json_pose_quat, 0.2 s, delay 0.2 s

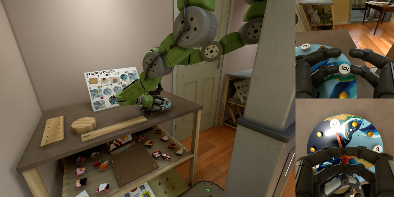R 482 79 928, 10 -3 -99, -27 -96 0, 0, tips 18 -7 130, 18 6 130, -18 7 130, -18 -7 130. L 371 73 899, -25 -92 -30, -97 26 0, 12, tips 18 14 130, 18 -14 131, -18 -17 132, -18 17 132. Base. Camera -230 537 1211, 81 -47 -34, -51 -86 -5
{"right": {"position": [0.482, 0.079, 0.928], "rotation": [0.006, 0.989, -0.137, 0.052], "gripper": 0.000, "thumb": [0.018, -0.007, 0.130], "index": [0.018, 0.006, 0.130], "middle": [-0.018, 0.007, 0.130], "ring": [-0.018, -0.007, 0.130]}, "left": {"position": [0.371, 0.073, 0.899], "rotation": [0.469, 0.490, -0.639, 0.361], "gripper": 0.012, "thumb": [0.018, 0.014, 0.130], "index": [0.018, -0.014, 0.131], "middle": [-0.018, -0.017, 0.132], "ring": [-0.018, 0.017, 0.132]}, "base": [0.000, 0.000, 0.000]}

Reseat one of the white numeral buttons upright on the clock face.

{"right": {"position": [0.480, 0.079, 0.917], "thumb": [0.018, -0.005, 0.129], "index": [0.018, 0.003, 0.129], "middle": [-0.018, 0.004, 0.129], "ring": [-0.018, -0.004, 0.130]}, "left": {"position": [0.371, 0.073, 0.898], "rotation": [0.470, 0.490, -0.639, 0.361], "thumb": [0.018, 0.014, 0.131], "middle": [-0.018, -0.009, 0.129], "ring": [-0.018, 0.010, 0.129]}}
